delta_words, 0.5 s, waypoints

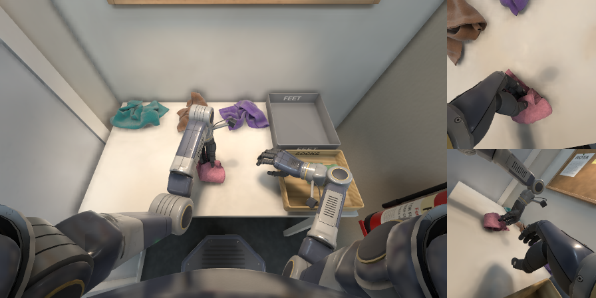R 158 625 305, -50 82 29, -71 -57 42, 45, tips 15 16 124, 21 77 125, 4 77 125, -12 77 121, -28 79 109. L -46 667 346, 11 74 -66, 12 -67 -73, 5, tips 14 -36 125, 22 -56 126, 4 -57 125, -13 -51 121, -27 -52 109. Base. Head 0 58. Camera 1508, 0 85 53, 100 0 0

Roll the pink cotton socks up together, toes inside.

R right 0 open 1t500500500i499500501m500500500r500500500l500500500 L left 2 down 3 away 12 close 5t502484494i498508496m500503498r500501500l500500500 B500500500
